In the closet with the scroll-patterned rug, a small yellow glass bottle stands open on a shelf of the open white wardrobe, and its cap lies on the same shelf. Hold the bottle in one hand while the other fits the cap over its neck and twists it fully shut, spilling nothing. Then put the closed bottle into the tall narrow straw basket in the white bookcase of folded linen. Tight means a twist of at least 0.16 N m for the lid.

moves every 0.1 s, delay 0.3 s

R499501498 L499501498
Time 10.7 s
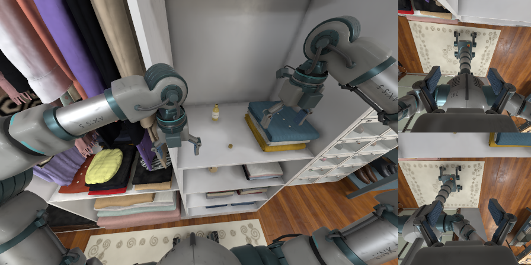C546 R562570325500600499599500513096e604553267 L485584307500600500599500513096e417548268 E492546

hold
R501500497500501500500
R505500496501502500500
R510500494501504501500
R514500492501505501500e507502489
R518500490502506501500e508502485
R522500488502507502500e512505483
R525502486502508503500e514507482
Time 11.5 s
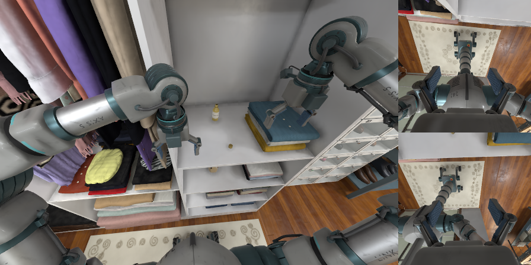C546 R566569324499600500600501509096e607554264 L485584307500600500599500513096e417548268 E492546

R527504485502509503500e516509480
R529506484502510504500e517512479
R530509482501510505500e518515478
R530512481501510506500e519519478
R529515481500510506500e520522479
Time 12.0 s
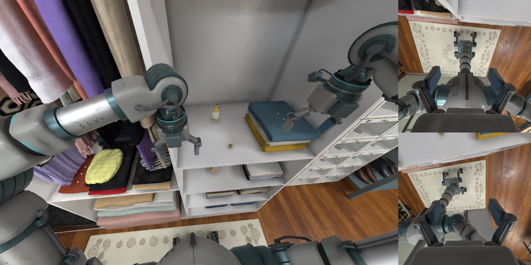C546 R580570318494600504600506494096e616560253 L485584307500600500599500513096e417548268 E492546

R526519482500509507500e520525481
R523523484499508508500e520528483
R520526485499506509500e519531487
R515528487498505509500e518534490 L498501499
R509530490498503509500e517535495
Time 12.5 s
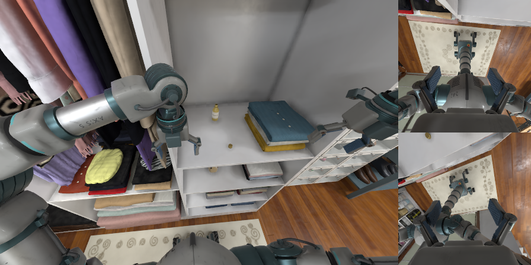C546 R596579308481598508595520476096e629574241 L485584307500600500599500513096e416548268 E492546

R503531494498501508500e515535500
R497531496497500508500e513535506
R491530499497498507500e511535511
R485528501497496506500e508531518
R479526502497494505500e506530523
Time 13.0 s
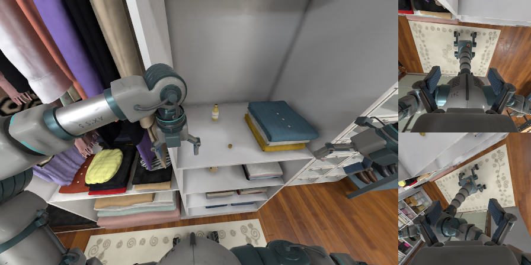C546 R602595304464593507588536469096e638596239 L484584308500600500599500513096e416548269 E492546

R475522503498493503500e504527528
R471518503498492502500e502523532
R468515503499491500500e500518535
R467512502500490498500e497514536
R467509500500490497500e495509537
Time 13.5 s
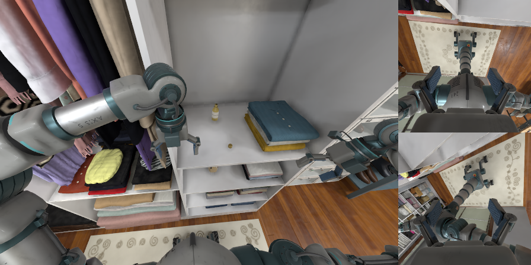C546 R592609305455589499587544475096e641611250 L484584308500600500599500513096e416548268 E492546

R468507498500491496500e493502533 Le504499501
R469506497501491494500e491495529
R469504495503491492500e490490530
R472503494503492491500e489487528
R476503493503493492500e490486522
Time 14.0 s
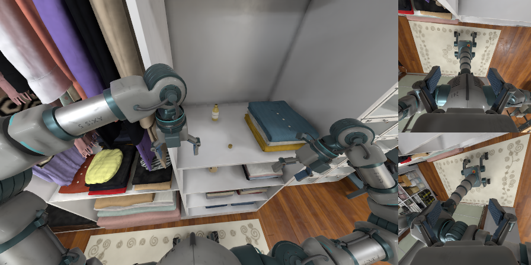C546 R575614306461591491592539491096e638615268 L484584307500600500599500513096e416548268 E492546

R479502493503494492500e490484519
R482502492503495491500e490481516
R485502492503496491500e490481513
R488502493503497492500e491483510
R491502494503497493500e492485508
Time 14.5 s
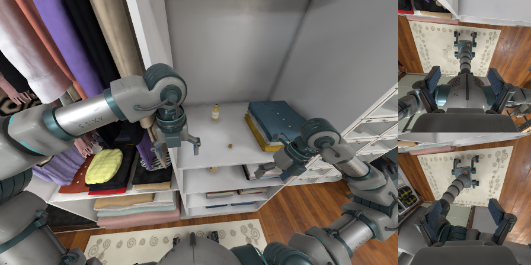C546 R562616303479597491597522506096e633606280 L484584307500600500599500513096e416548268 E492546

R492502494503498493500e493484506
R494502494503499494500e493486504
R495501495503499495500e495488502
R496501496502499496500e495491503
R498501497501499497500e497494502
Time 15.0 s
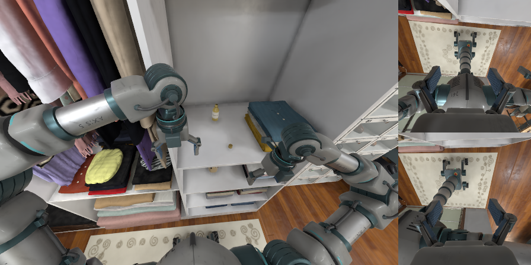C546 R557617300494600496599506512096e628597285 L485584307500600500599500513096e417548268 E492546

R499501498
hold
hold
hold
hold
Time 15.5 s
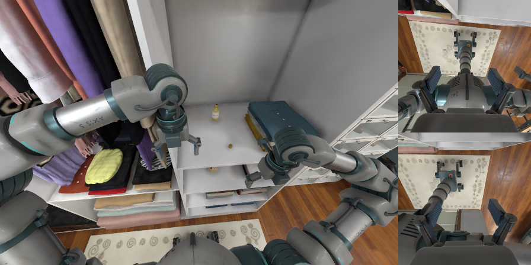C546 R556617300500600499599500514096e627595285 L485584307500600500599500513096e417548268 E492546

R498501497
R497501497
hold
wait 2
B500497500
B498489500
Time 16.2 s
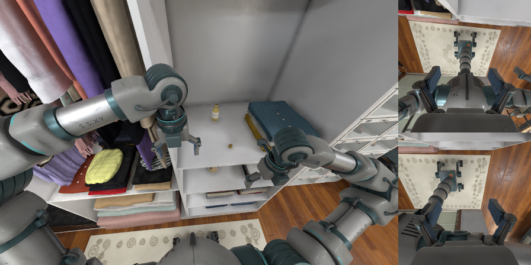C546 R555617299500600499599500514096e627594286 L485584307500600500599500513096e417548268 E492546

B496477501
B495464502
B494454502
B492446502
B491440503
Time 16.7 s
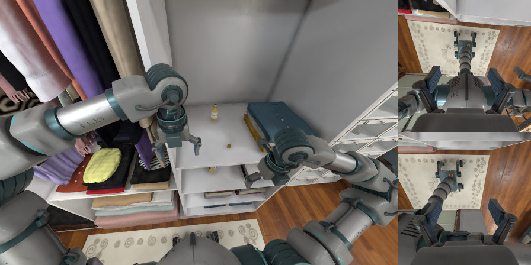C546 R558616299501600499599499514096e633595285 L487584308501600500599499513096e423548269 E493546

B491438503
B491439503
B491442503
B491446502
B492452502
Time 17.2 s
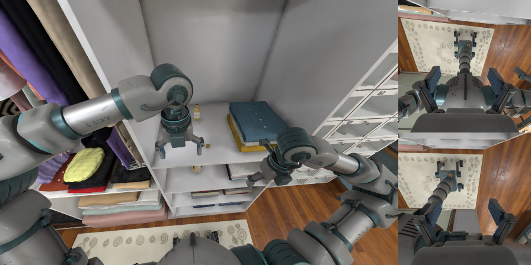C546 R556617299499600499599501514096e627595285 L486584308500600500599500513096e417548269 E492546

B494460502
B496470501
B498482500
hold
hold
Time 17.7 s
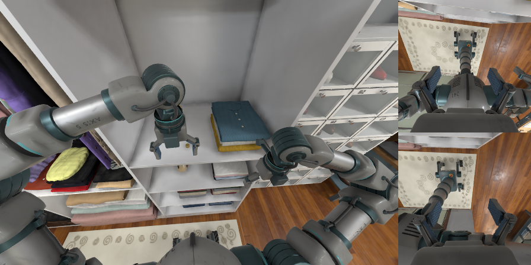C546 R553617299499600499599501514096e622593287 L483584307500600500599500513096e411548268 E492546

hold
hold
hold
hold
hold
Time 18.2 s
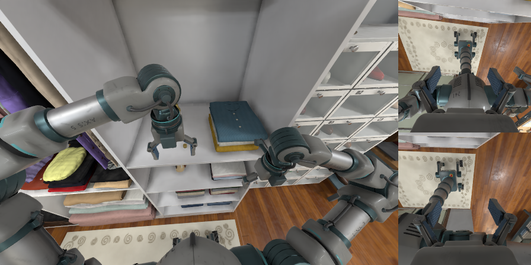C546 R554617299500600499599500514096e626593287 L483584307501600500599499513096e415548267 E493546

hold
hold
hold
R491500503500499500460 L494502499501500500479 B500500500
R484500511500498500460 L491504501502500500500
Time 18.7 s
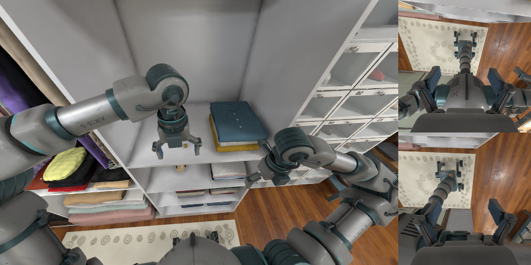C546 R556617299499600499599501514096e627595285 L485584307500600500599500513096e416548268 E492546

R475500521500497500460 L487507504504501500500
R466501530501496500465 L483510507507501500500
R461501534501496500500e468487531 L477512509509501501500
R460500535501495500500e466488529 L473514510510501501500
R460500535501495500500e464490528 L473514510511501501500
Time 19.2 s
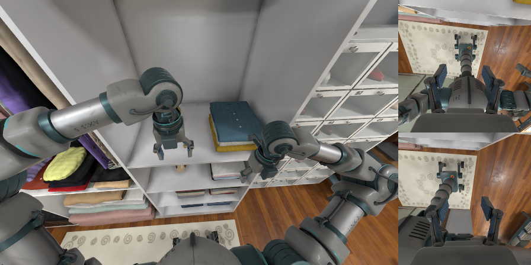C546 R546617308500600498598501518052e618591295 L480587310500600506599500512075e411549267 E492546

R460501535501495500500 L473514510511501501500
R461500535502495500500 L473515511511501501500
R461500536502495501500 L473515511511501501500e478509490
R461501535501495501500e461490516 L473515511511501501500e479509489
R461501535501495501500e459486512 L473515511511501501500
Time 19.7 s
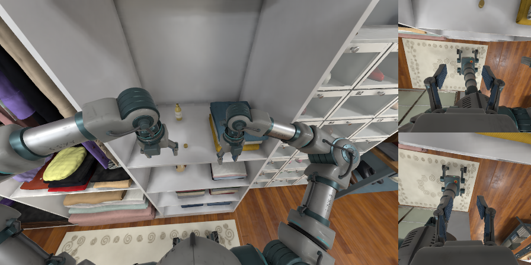C546 R527617326501600498596500526053e603586308 L468593316498597524599499510075e402552263 E492546

R462501535502495500500e456491512 L473515510511501501500e474520498
R463504534502495500500e456499513 L473515510511501501500e473524501
R465513533502496501500 L473515512511501501500e476522496
R467523530502496501500 L473515512511501501500e478519492
R471530527502495501500 L475514510510501501500e479519491
